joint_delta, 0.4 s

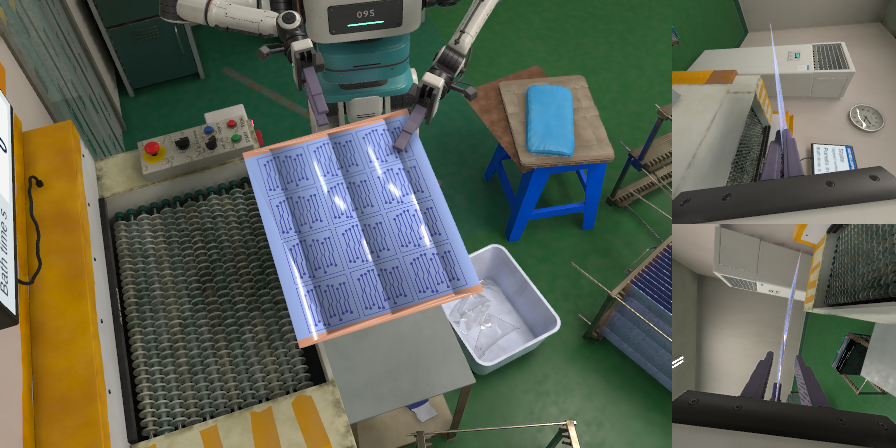R joints 138 53 -114 129 -138 58 -2, 562 -152 1299, 96 19 -20, -20 -5 -98, 39. L joints 141 20 -143 101 161 22 -102, 660 10 1272, 80 -58 -14, 20 4 98, 1. Torso joints 397. Camera 1590 -163 2361, -56 1 -83, 10 99 -6

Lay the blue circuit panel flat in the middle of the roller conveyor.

R467477500457476481503500 L487508507507486533497499
